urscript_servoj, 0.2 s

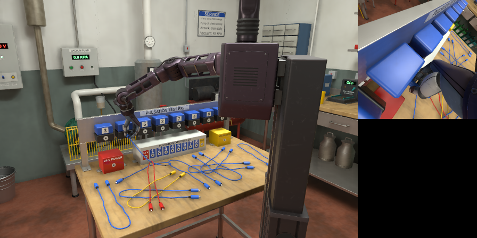R joints 85 27 -120 56 -84 74 -17, 576 -239 983, 30 23 -92, -61 -70 -37, 9, tips 13 27 104, 18 49 106, 3 49 105, -11 44 103, -24 44 92. Torso joints 833. Base. Camera 40 840 1414, 24 -93 -28, -97 -26 0
servoj([1.4810, 0.4733, -2.0978, 0.9820, -1.4624, 1.2843, -0.2935])
rq_move(227)
set_thumb([0.013, 0.027, 0.104])
set_index([0.018, 0.049, 0.106])
set_middle([0.003, 0.049, 0.105])
set_ring([-0.011, 0.044, 0.103])
set_little([-0.024, 0.044, 0.092])
set_torso([0.833])
set_base([0.000, 0.000, 0.0000])

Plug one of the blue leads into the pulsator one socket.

servoj([1.4820, 0.4705, -2.1009, 0.9801, -1.4703, 1.2815, -0.2877])
rq_move(255)
set_thumb([0.016, 0.056, 0.090])
set_index([0.016, 0.031, 0.098])
set_middle([0.004, 0.041, 0.101])
set_ring([-0.010, 0.039, 0.100])
set_little([-0.023, 0.044, 0.092])
set_base([0.000, 0.000, -0.0001])
